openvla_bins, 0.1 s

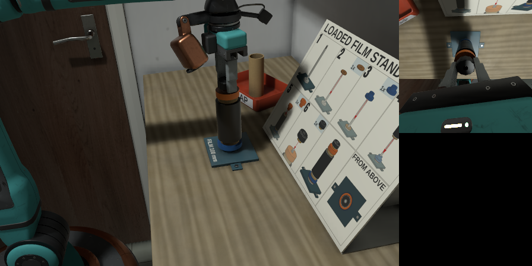R 59 -109 838, 8 85 52, 36 46 -81, 38. Camera 1391, -8 -85 -53

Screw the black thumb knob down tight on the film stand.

128 128 128 128 128 128 111
